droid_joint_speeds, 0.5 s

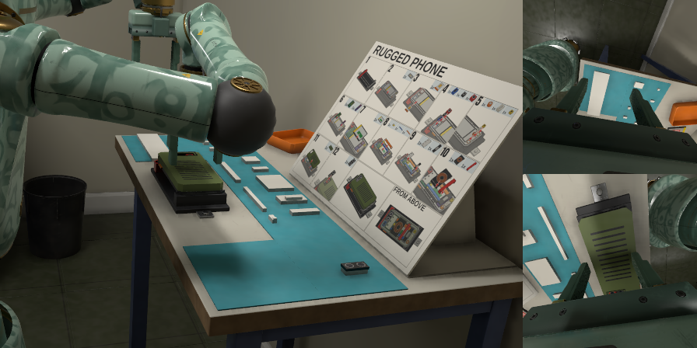R joints 96 24 -76 116 -141 129 133, 442 -59 64, 1 1 -100, -100 -2 -1, 67. L joints 106 65 -70 124 151 -135 22, 436 289 142, 0 0 -100, 100 2 0, 69. Torso joints 181. Base. Camera 167 -1055 403, 35 88 -33, 94 -34 10

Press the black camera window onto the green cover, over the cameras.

[0.08, 0.56, 0.01, -0.09, 0.15, -0.12, -0.56, 0.53, 0.00, 0.00, 0.00, 0.00, 0.00, 0.00, 0.00, 0.37, 0.000, 0.000, 0.000, 0.000]
